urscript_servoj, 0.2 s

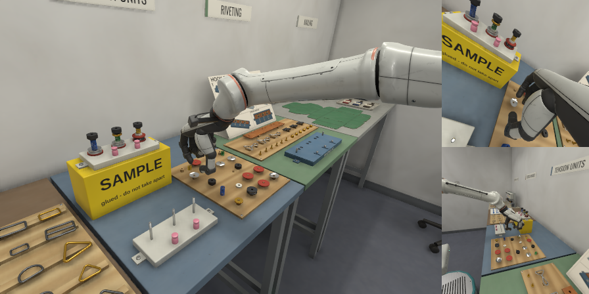R joints 17 14 91 -20 44 1, 696 -199 65, 0 -1 -100, 90 -43 0, 27, tips 24 33 155, 23 100 157, 9 62 106, -14 57 94, -30 56 84. Torso joints 334. Camera 369 363 441, 37 -83 -42, -90 -43 5
servoj([0.3040, 0.2469, 1.5960, -0.3460, 0.7671, 0.0237])
rq_move(205)
set_thumb([0.024, 0.033, 0.155])
set_index([0.023, 0.100, 0.157])
set_middle([0.009, 0.062, 0.106])
set_ring([-0.014, 0.057, 0.094])
set_little([-0.030, 0.056, 0.084])
set_torso([0.334])

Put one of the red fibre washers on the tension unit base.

servoj([0.3536, 0.3598, 1.4509, -0.3528, 0.7964, 0.0137])
rq_move(204)
set_thumb([0.024, 0.033, 0.154])
set_middle([0.009, 0.061, 0.106])
set_ring([-0.014, 0.057, 0.093])
